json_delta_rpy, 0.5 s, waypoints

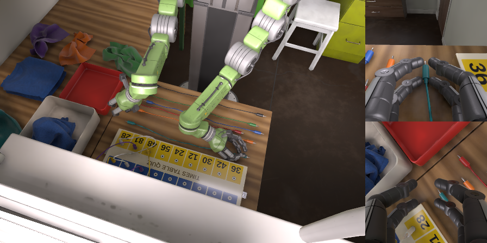R 491 -269 119, -3 -51 -86, -76 57 -32, 26, tips 18 -21 147, 18 21 146, -18 21 147, -18 -22 146. L 492 233 28, 3 88 -47, 100 -3 0, 6, tips 18 10 147, 18 -12 146, -18 -13 147, -18 13 147. Base. Camera 911 99 942, -46 -13 -88, -30 95 2

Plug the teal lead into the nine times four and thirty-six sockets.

{"right": {"position": {"x": 0.3, "y": 0.4, "z": 0.0}, "thumb": {"thumb_x": 0.0, "thumb_y": -0.7, "thumb_z": 0.0}, "index": {"index_x": 0.0, "index_y": -0.3, "index_z": 0.0}, "middle": {"middle_x": 0.0, "middle_y": -0.5, "middle_z": 0.0}, "ring": {"ring_x": 0.0, "ring_y": 0.1, "ring_z": 0.1}}, "left": {"position": {"x": -0.5, "y": 0.8, "z": -1.9}, "rotation": {"roll": 0.0, "pitch": 0.1, "yaw": 0.0}, "grip": 0.00, "thumb": {"thumb_x": 0.0, "thumb_y": -6.2, "thumb_z": -1.4}, "index": {"index_x": 0.0, "index_y": 7.0, "index_z": -1.7}, "middle": {"middle_x": 0.0, "middle_y": 7.6, "middle_z": -2.6}, "ring": {"ring_x": 0.0, "ring_y": -8.7, "ring_z": -2.0}}, "base": {"forward": -0.2, "left": 0.1, "turn_left": 0.0}}
